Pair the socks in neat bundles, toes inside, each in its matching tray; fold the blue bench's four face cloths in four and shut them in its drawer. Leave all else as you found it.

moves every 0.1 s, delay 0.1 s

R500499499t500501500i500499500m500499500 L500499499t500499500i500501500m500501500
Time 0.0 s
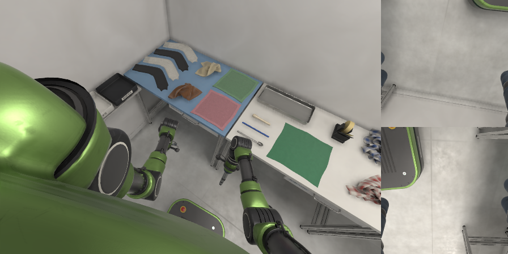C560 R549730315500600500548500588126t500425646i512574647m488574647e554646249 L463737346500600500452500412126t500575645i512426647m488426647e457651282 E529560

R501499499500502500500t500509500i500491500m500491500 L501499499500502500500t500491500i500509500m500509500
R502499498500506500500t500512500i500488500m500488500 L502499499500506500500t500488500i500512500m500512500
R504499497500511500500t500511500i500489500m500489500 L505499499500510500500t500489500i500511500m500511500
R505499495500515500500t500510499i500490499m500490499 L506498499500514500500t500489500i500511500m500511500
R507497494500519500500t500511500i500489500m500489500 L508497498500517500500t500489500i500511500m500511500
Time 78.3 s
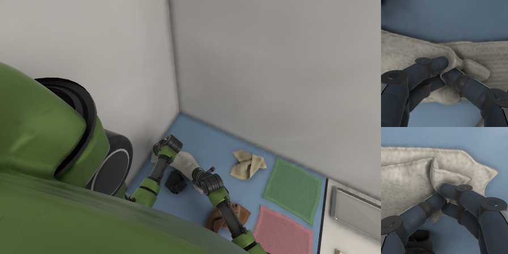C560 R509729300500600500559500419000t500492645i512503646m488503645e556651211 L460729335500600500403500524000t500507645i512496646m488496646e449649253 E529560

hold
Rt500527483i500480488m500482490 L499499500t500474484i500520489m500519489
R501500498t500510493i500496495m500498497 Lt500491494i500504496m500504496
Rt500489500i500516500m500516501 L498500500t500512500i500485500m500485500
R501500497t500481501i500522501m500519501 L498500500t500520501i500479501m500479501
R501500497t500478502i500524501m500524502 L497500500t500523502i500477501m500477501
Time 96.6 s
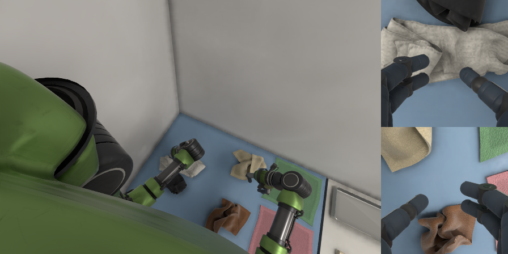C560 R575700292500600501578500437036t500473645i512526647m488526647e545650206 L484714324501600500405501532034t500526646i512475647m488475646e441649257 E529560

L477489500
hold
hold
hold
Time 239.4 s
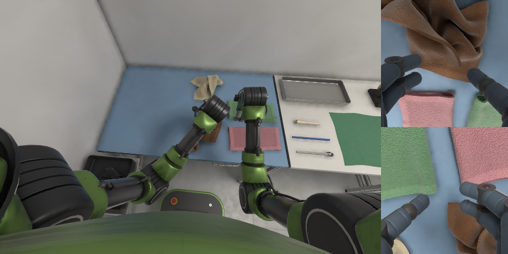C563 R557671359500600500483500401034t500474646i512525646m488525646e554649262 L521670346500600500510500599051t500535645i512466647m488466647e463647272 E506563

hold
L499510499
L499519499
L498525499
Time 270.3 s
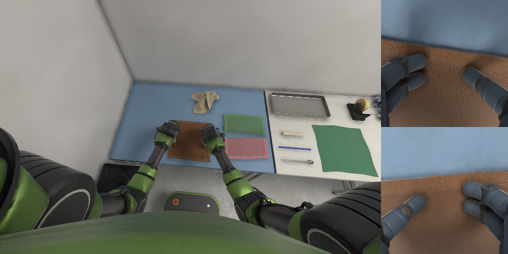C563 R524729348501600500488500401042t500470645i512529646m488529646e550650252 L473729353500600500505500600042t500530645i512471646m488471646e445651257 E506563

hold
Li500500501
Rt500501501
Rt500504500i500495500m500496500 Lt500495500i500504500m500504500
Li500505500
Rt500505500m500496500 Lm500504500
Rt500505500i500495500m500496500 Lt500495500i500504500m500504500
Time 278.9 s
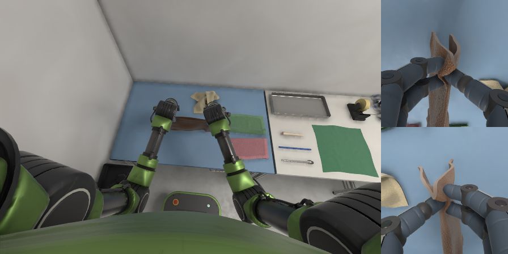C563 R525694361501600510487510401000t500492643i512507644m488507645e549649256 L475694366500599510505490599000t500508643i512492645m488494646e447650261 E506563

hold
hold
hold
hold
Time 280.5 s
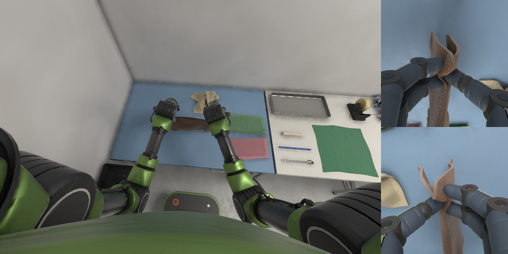C563 R525694361501600510487510401000t500492643i512507644m488507645e549649256 L475694366500599510505490599000t500508643i512492645m488494646e447650261 E506563

hold
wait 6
R500505494503500499500 L499505494502500500500
R499511488505500499500 L498511488504500499500
R499517481506500499500 L498517481506500499500
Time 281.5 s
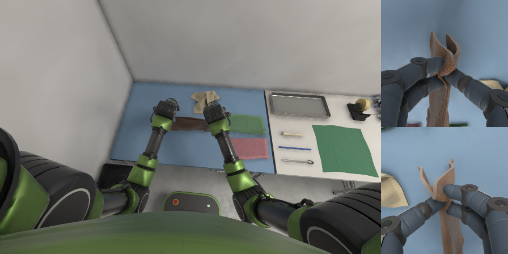C563 R525694361501599510487510401000t500492643i512507644m488507645e549649256 L475694366500599511505489599000t500508643i512492645m488494646e447650261 E506563

R498520477506500500500 L497520476507500499500
R498524472507500500500 L497523472508500499500
R498527468509500499500 L496526469509500499500
R497530464510500499500 L496529464510500499500
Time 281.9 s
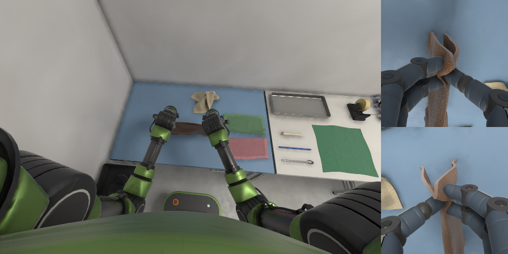C563 R525700355502599517487517402000t500492643i512507644m488507645e552650247 L474700360502598517505483598000t500508643i512492645m488494646e444651251 E506563

R497532461511500499500 L496531461510500499500
R497532458511500499500 L496532458510500499500
R497532457510499499500 L496531457511500499500
R497530457510499499500 L495530457511500499500
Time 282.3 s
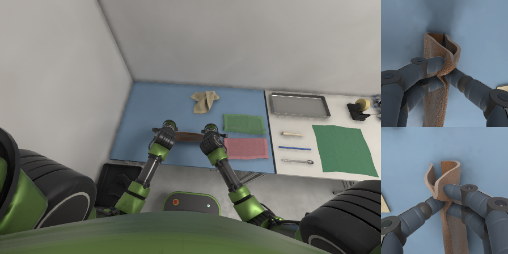C563 R524710344503596528487528405000t500492643i512507644m488507645e558650234 L473710349502596528504472596000t500508643i512492645m488494646e438649237 E506563

R497529457510499499500 L495529457511500499500
R497526459511500499500 L496526459510500499500
R497524463511500499500 L496523463510501499500
R498519470509500500500 L497518469509501499500
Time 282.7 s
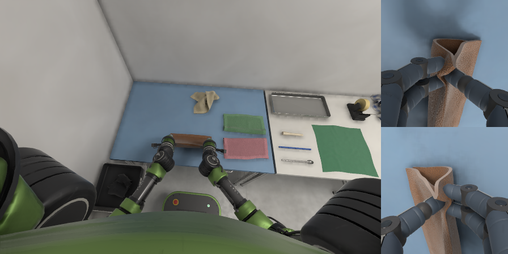C563 R522719331505592539488539409000t500492643i512507644m488507645e566649226 L471719336503592539503461592000t500509643i512492645m488494646e429646227 E506563

R499515476507500500500 L497515476508501499500
R500512482506500500500 L498511482506500499500
R499509487505500500500 L498509487505500499500
R500506492
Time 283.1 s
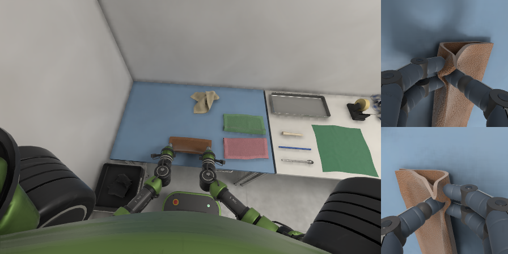C563 R522724323505588547488547413000t500492643i512507644m488507645e571647225 L471724328504588547504452588000t500509643i512493645m488494646e423643224 E506563

L499503495502500500500
hold
hold
L499500499
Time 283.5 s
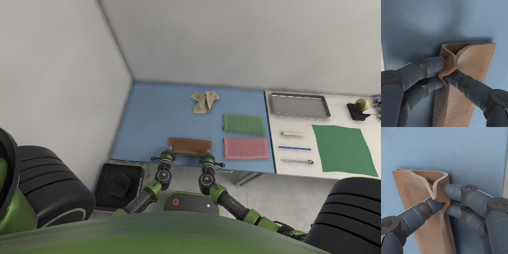C563 R521725321505587550488550414000t500492643i512507644m488507645e572647225 L471725326505587550504450587000t500509643i512493645m488494646e421643224 E506563

hold
Rt500523486i500484492m500482490 Lt500476486i500517491m500520489
Rt500509495i500496498m500495497 Lt500491495i500505497m500506496
Rt500492501i500510502m500510501 Lt500508501i500491501m500490500
Rt500485502i500515503m500515502 Lt500514502i500486502m500484501
Rt500484502i500516502m500516502 Lt500516503i500486502m500484501
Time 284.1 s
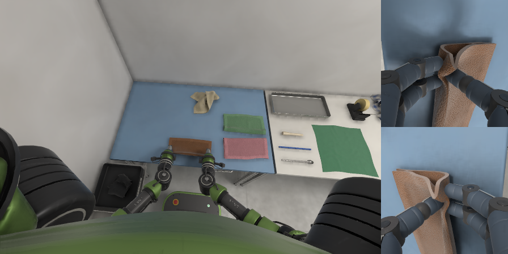C563 R521725321505587550488550414005t500489644i512511645m488511645e572647225 L470725326505586550504450586006t500512644i512488645m488489646e421643224 E506563

Ri500510501m500510501 Lt500511502
Rt500496500i500504500m500504500 Lt500504500i500496500m500496500
Lt500499500i500499500m500501500
Rt500501500i500499500m500499500 Li500501500
L500499500t500499500m500501500
R500499500
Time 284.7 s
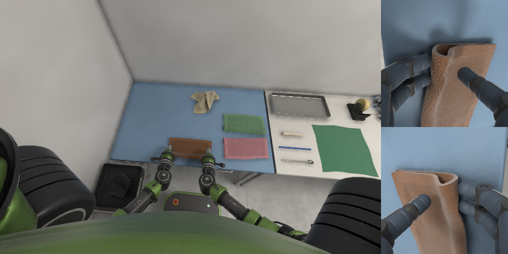C563 R522725321505587550488550414029t500476645i512522647m488523647e572647225 L470725326505586550503450586028t500523646i512478647m488478647e421643224 E506563

hold
R500498499 L500498499499500500500
R500497497499500500500 L500497497
R500494495498500500500 L500494495498500500500
R500492494497500500500 L500492494497500501500
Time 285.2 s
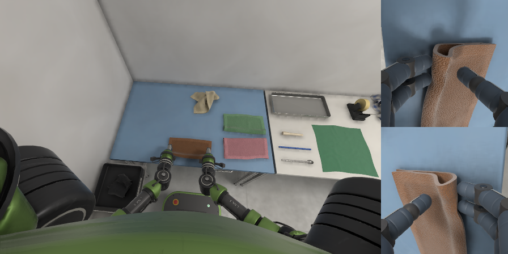C563 R522725320505587549488549414029t500477645i512522647m488522647e573647225 L470725326505587549503451587028t500523646i512478647m488478647e421643224 E506563

R500488495495500500500 L500488495495500501500
R500483498491501501500 L499483498491499501500
R501476501489501502500 L498477501488498501500
R502470503487502502500 L499470504487498500500
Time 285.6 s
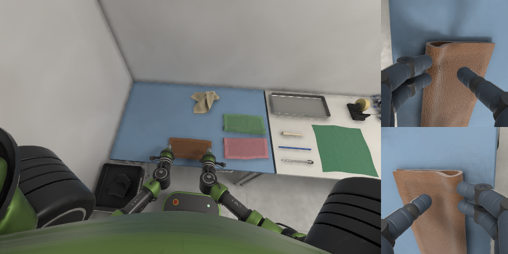C563 R522721319505590543487543411029t500477645i512522647m488522647e574647223 L470721324503590543503457590028t500523646i512478647m488478647e420642222 E506563

R503468505486502502500 L499467505486498500500
R503467506486502502500 L499467506486498500500
R504470509487501502500 L500471509487499501500
R505475513489500502500 L500475513489499501500
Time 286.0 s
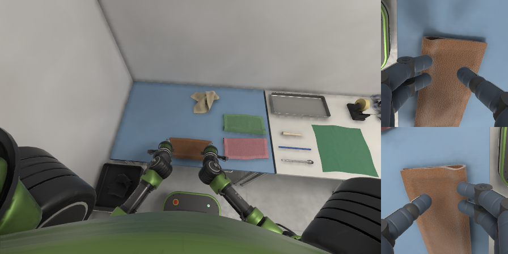C563 R522711320503596529484529406029t500477645i512522647m488522647e571647222 L469711326502596529501471596028t500523646i512478647m488478647e424642221 E506563

R507479520491500501500 L501479520490499501500
R508482529492500501500 L501482529491498500500
R510483538492500500500 L502484539492498500500
R511485547492500500500 L502485548492498500500
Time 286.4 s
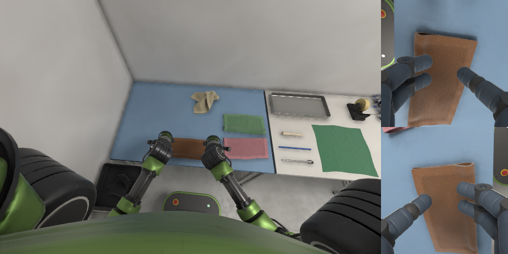C563 R525704327502598518483518403029t500477645i512522647m488522647e565648225 L470704333501598518499482598028t500523646i512478647m488478647e431646226 E506563

R513487554492500500500 L502487555492498501500
R514489560493500501500 L503489561492498501500
R512492552494500501500 L502492553494498501500
R508495534 L502494534
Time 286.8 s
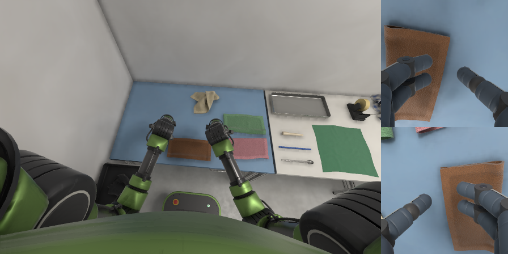C563 R529700344501600509483509402029t500477645i512522647m488522647e555651238 L470700350500600509497491600028t500523646i512478647m488478647e441650244 E506563

R504497514
hold
L500498498
hold
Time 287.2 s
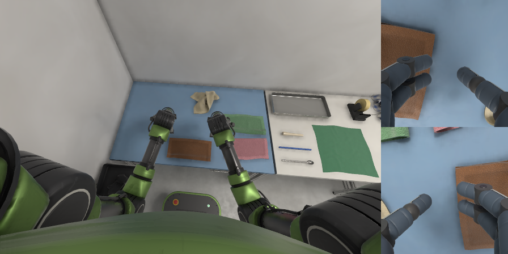C563 R530699350501600506483506402029t500477645i512522647m488522647e553651246 L471699356500600507496493600028t500523646i512478647m488478647e444651252 E506563

B501499500
L500500501 B507499500
B519500500
B533500500
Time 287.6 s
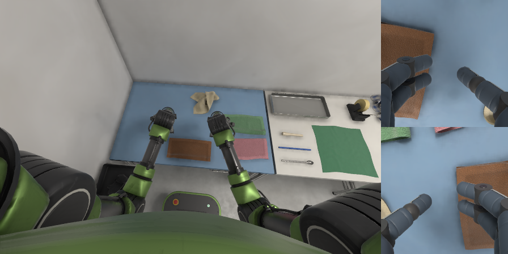C563 R530699351501600507483507402029t500477645i512522647m488522647e553651247 L471699357500600507496493600028t500523646i512478647m488478647e444651253 E506563

B543500500
B548500500
B548500500
B543500500
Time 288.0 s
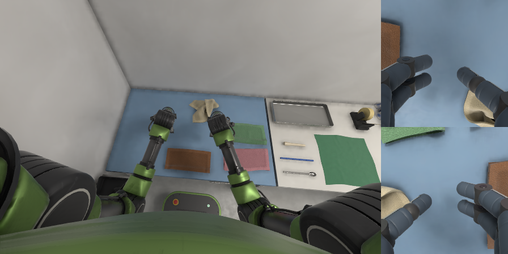C563 R530699350501600507483507402029t500477645i512522647m488522647e552650244 L471699356500600507496493600028t500523646i512478647m488478647e444651250 E506563

B533500500
B520500500
hold
hold
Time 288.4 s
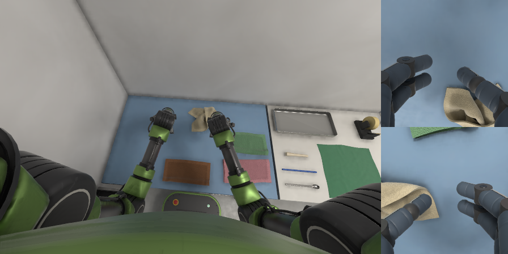C563 R530700348501600506483506402029t500477645i512522647m488522647e552650243 L471699354500600507496493600028t500523646i512478647m488478647e444651249 E506563

hold
hold
hold
hold
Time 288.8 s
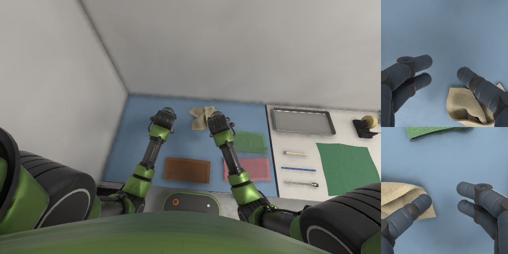C563 R530699351501600507483507402029t500477645i512522647m488522647e553651248 L471699357500600507496493600028t500523646i512478647m488478647e444651254 E506563

hold
hold
R500498497
hold
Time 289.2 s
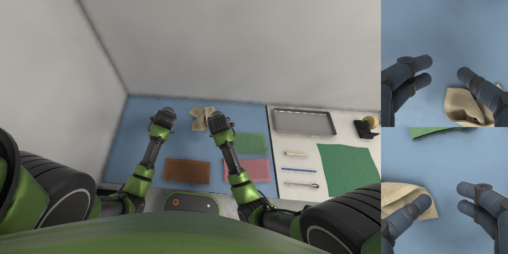C563 R530699350501600507483507402029t500477645i512522647m488522647e553650246 L471699356500600507496493600028t500523646i512478647m488478647e444651252 E506563

hold
hold
R502500509501501500500t500498500i500502500m500502500 L503500508501500500500t500501500i500499500m500499500
R504500520503501500500t500490500i500510500m500510500 L506500516502501500500t500510500i500490500m500490500
